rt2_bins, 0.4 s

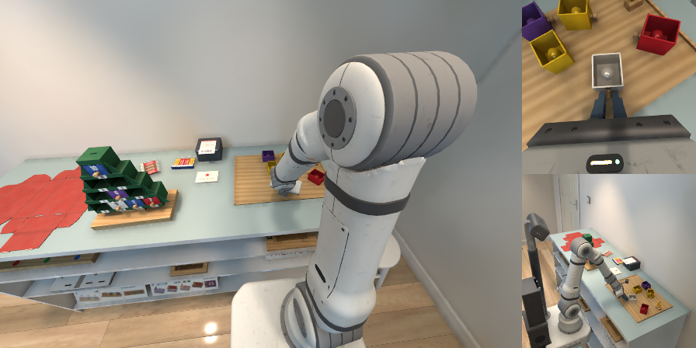R 486 -19 24, 50 -27 -82, -46 -89 0, 11. Base. Camera 5 142 584, 72 -7 -69, -9 -100 0

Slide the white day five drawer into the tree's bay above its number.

0 125 137 152 128 128 128 254 128 128 128
